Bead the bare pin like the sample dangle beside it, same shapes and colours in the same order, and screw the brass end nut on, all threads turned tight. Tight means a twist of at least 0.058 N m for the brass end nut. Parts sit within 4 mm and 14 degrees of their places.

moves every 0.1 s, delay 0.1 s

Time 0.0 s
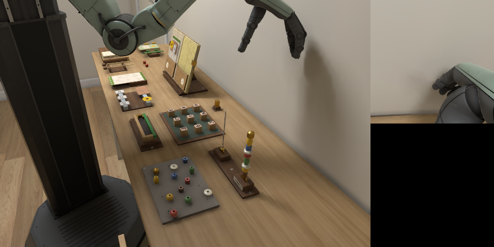C533 R553557438501600500598499479115t519487648i527625649m505626650r484626645e454551451

hold
Rm500498500
Ri497500500m500477498r500488501
Ri495500500m501448482r500451492
Ri493500499m502435455r502429465
Rm502452449r503439437
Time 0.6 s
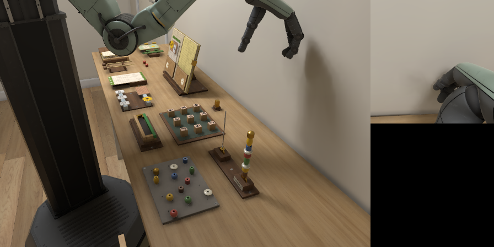C533 R553557438501600500598499479100t519487648i524624649m506587641r483594644e454551450

Rm502478463r503470444
Rm501495485r501494468
Rm501498492
Ri499500500m500500494
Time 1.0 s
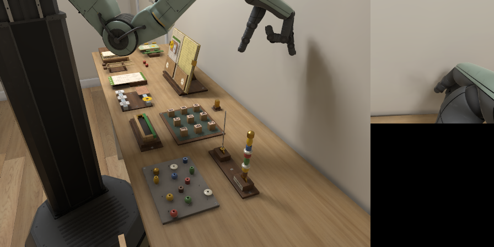C533 R553557438501600500598499479081t520487647i520621650m508553595r486548581e454551451

R494501497501502500500t500503501i500497500
R484503491503506499500t500507501i500494500
R473505485505511498500t500510501i500491500
R464507481506514498500t500511501i500491500
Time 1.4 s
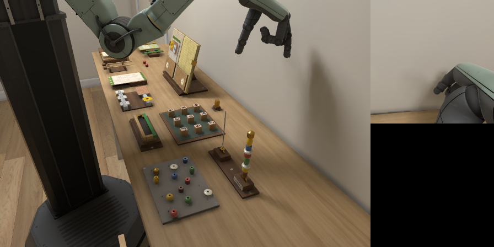C533 R549558435502600503596499472073t520492649i520615650m508553590r486549580e452553450

R460508478507515498500t500511500i500490500
R459508478507515498500t500511500i500489500
R460509478507516497500t500510500i500489500
R461510478506516497500t500510500i500489500
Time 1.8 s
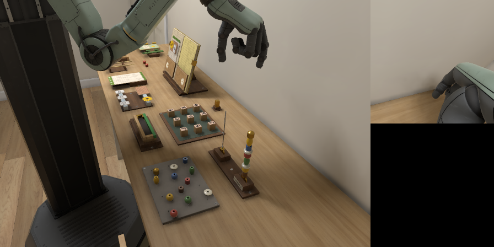C533 R532562426508599513587499451053t520506649i520602650m508553590r486548580e438561448

R461511477506516497500t500510500i500489500
R462512477506516496500t500509500i500489500
R464514476506515496500t500509500i500489500
R466517476505515495500t500510500i501489500
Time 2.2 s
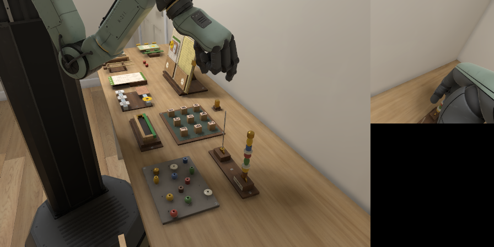C533 R515567417519596519573499431035t520517649i520589650m508553590r486548580e421568449

R468519476504516495500t500510500i501489500
R469520475504516495500t499510500i500494500
R471521475504516494500t500511500i500495500
R473523474504516494500t500504499i500494499r500500499
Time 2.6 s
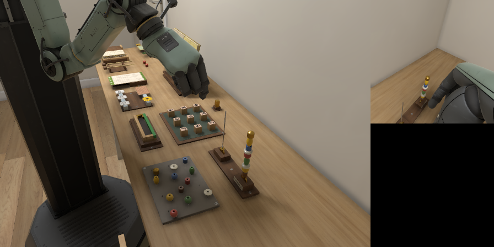C533 R502575406532593520554500416018t519528649i521578650m508553590r486548580e405572453

R474525474503516494500t502515496i503482495m500500497r500500497
R475527473502516494500t500502500i500501500m500499500r500500499
R477528473502516493500t500503500i500499500m500499500
R478529473501516493500t500508498i500495498m500500498r500500498
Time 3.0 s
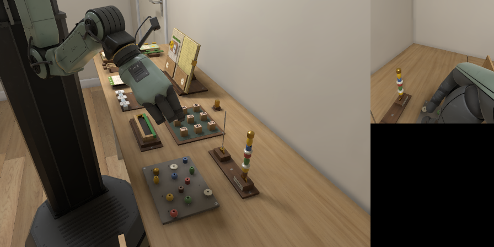C533 R491586393545588516532500405003t520538648i522570649m508552589r486549578e392573461

R478530473501516493500t499499501i499504501m500501501r500500501
R478529473501516493500
R482525477500514494500m500500502
R487518484499510496500
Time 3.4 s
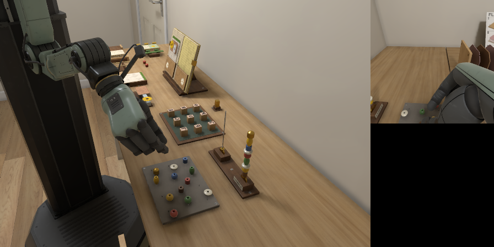C533 R482598381557582506510501400007t519538649i521574650m508553590r486548579e385573468

R492511491499506498500
R497504496i500501500
R500501499
hold
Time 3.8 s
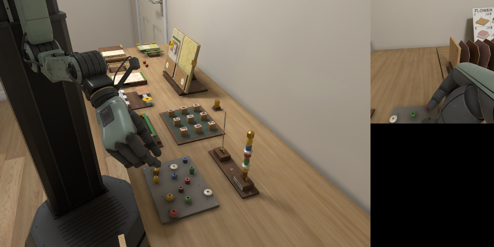C533 R479602378560580501502500400009t519536649i521575650m508553590r486548580e383572470

hold
R504506500
R511515499
R516521498
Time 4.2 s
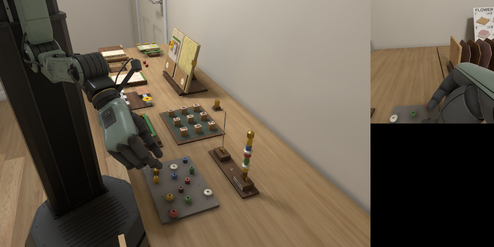C533 R480604378560580501502500400009t519536649i521576650m508553590r486548580e384572470

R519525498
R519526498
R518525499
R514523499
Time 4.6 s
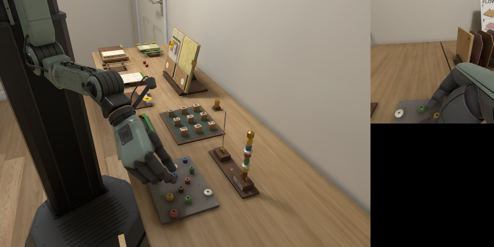C533 R488615377560580501502500400009t519536649i521576650m508553590r486548580e387573466

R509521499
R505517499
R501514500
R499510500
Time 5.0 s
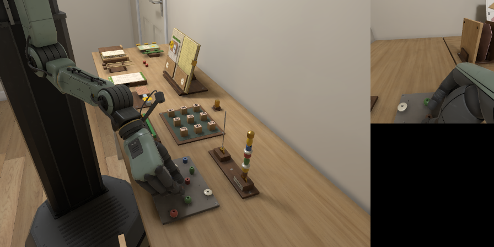C533 R492624376560580501502500400009t519536649i521576650m508553590r486548580e390573463

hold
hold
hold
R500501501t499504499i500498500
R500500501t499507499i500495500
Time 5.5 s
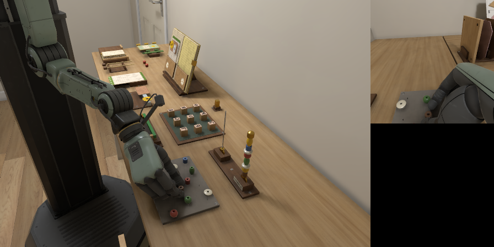C533 R492625376560580501502500400009t520536649i521576650m508553590r486548580e390573463

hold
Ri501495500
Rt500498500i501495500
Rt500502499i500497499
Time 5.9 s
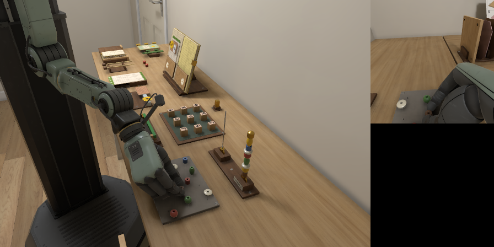C533 R492625377560580501502500400001t520541649i521571651m508552589r486548580e389573463

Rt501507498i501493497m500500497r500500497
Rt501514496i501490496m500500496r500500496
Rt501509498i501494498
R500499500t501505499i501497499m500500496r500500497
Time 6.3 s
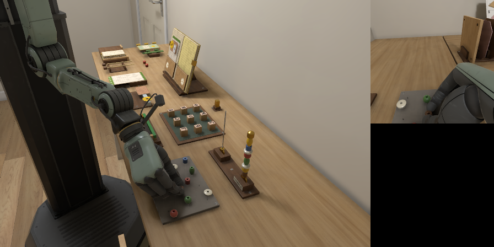C533 R492625377560580501502500400000t519542648i522569650m508553586r486549576e389573463

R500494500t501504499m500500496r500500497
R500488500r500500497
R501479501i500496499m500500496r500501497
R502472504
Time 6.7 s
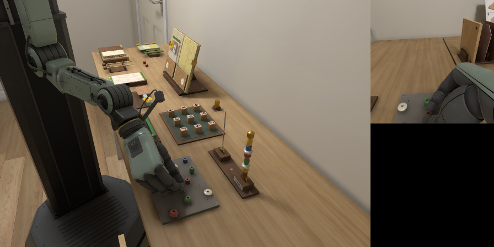C533 R492621377560580501502500400000t520542648i522570650m508553582r486549573e389573463

R507467517
R513466530t501505499i501494499m500500498r500501498
R516466537t501506498i501493498m500501498r500501498
R517467540t501508498i501492498m500501497r500501497
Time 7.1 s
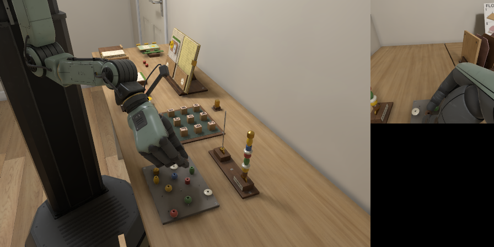C533 R496607386560580501502499400000t520542648i522570650m508553579r486550571e387573464

R518469541t501509497i501491497r500501498
R519469540t502510497i502490497m500500498r500501498
R522469536t502512497i502489496
R525470530t502511497
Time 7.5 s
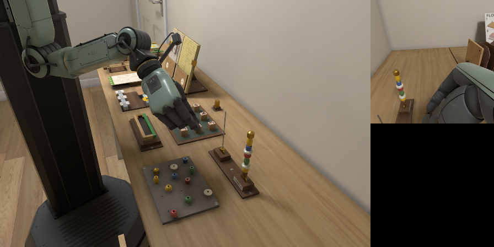C533 R503593403560580500501499400000t520543648i522570650m508554577r486551568e387573463

R525475519
R522482509
R513491502
Rt502507498i501493498
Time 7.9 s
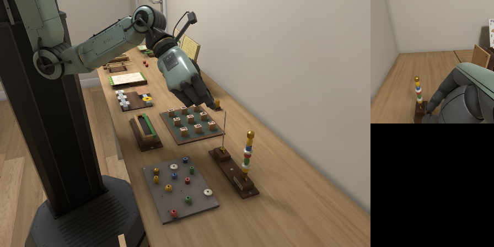C533 R513583410560580501502499400000t520543648i522569650m508554576r486551568e397573460

Rt501504499i500497499
Rm500500501r500500501
R502500500i500496499m500500502
R511500500r500499502
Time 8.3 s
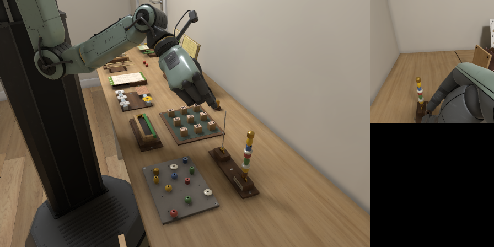C533 R513583410560580501502500400001t520542648i521570650m508554577r486552568e398573459

R520501501
R520505501t501505499i501494499
R514508500
R507508500
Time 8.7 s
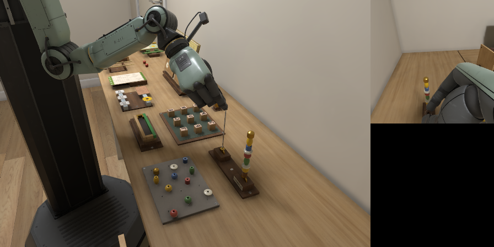C533 R521584410560580501502500400001t520542648i521570651m508554578r486551570e404572458

R501507500
R499507500
R499509500
R500517500
